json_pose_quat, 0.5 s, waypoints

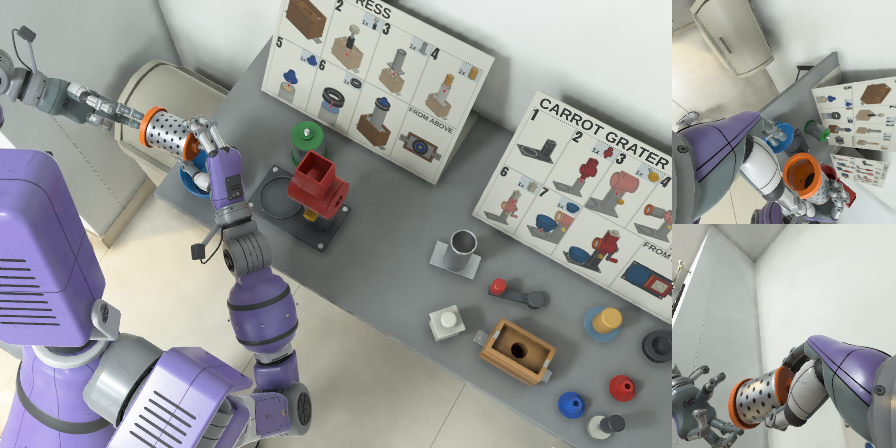R 432 101 225, 28 95 -16, 60 -4 80, 57, tips 15 7 125, 24 78 125, 6 79 125, -10 43 55. L 416 232 219, 13 -99 3, -34 -2 94, 90, tips 15 6 124, 24 -100 125, 6 -99 125, -10 -40 66. Base. Camera 85 -427 1369, 29 19 -94, 52 -85 -1
{"right": {"position": [0.432, 0.101, 0.225], "rotation": [0.110, -0.336, -0.683, -0.639], "gripper": 0.057, "thumb": [0.015, 0.007, 0.125], "index": [0.024, 0.078, 0.125], "middle": [0.006, 0.079, 0.125], "ring": [-0.010, 0.043, 0.055]}, "left": {"position": [0.416, 0.232, 0.219], "rotation": [0.696, 0.693, -0.074, 0.171], "gripper": 0.090, "thumb": [0.015, 0.006, 0.124], "index": [0.024, -0.100, 0.125], "middle": [0.006, -0.099, 0.125], "ring": [-0.010, -0.040, 0.066]}, "base": [0.000, 0.000, 0.000]}

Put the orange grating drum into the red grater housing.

{"right": {"position": [0.430, 0.100, 0.225], "rotation": [0.112, -0.340, -0.673, -0.647], "gripper": 0.042, "thumb": [0.018, 0.045, 0.118], "index": [0.022, 0.059, 0.122], "middle": [0.005, 0.061, 0.120]}, "left": {"position": [0.415, 0.232, 0.219], "index": [0.024, -0.099, 0.126]}}
